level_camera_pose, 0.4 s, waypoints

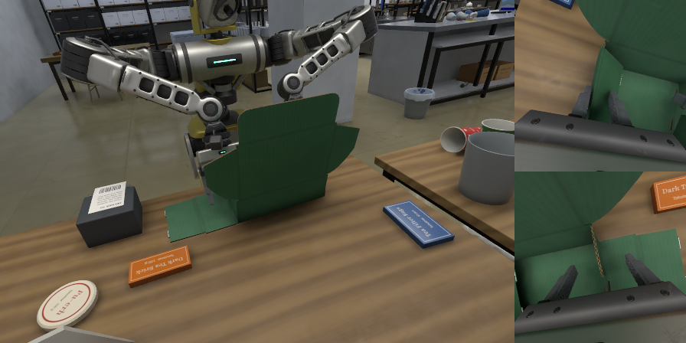R -96 394 559, 15 92 -37, -93 0 -38, 88. L 103 375 667, 14 88 -46, -93 -4 -37, 32. Base. Camera 448, -4 51 86, 100 8 0
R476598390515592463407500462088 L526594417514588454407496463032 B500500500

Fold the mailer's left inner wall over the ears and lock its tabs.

R474586395511593466402504479088 L526594417514588455407497464000
